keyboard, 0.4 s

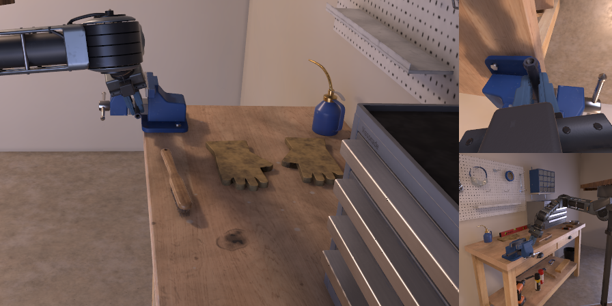R -203 612 1485, 25 91 33, -94 31 -15, 14. Camera 1571, 3 44 90, 100 -8 0

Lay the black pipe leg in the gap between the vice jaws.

> f1 z22
